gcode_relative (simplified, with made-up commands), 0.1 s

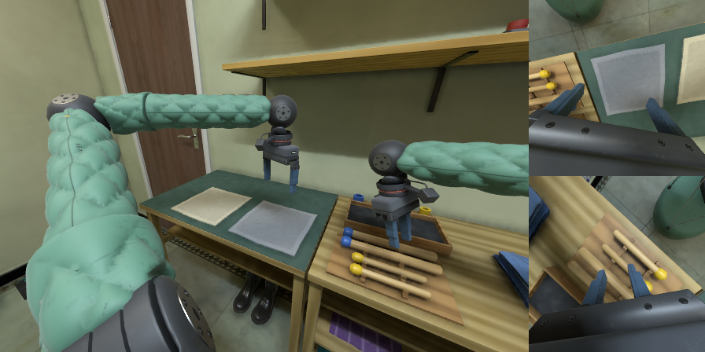R 626 196 125, 4 -31 -95, -98 17 -9, 38. L 480 499 214, 0 0 -100, 0 100 0, 110. Base. Camera 114 81 453, 55 75 -37, 80 -59 0

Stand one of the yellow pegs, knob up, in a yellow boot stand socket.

T1 G91 G1 X-10.4 Y2.3 Z0.2 A-0.8 B0.6 C3.9 S38.1
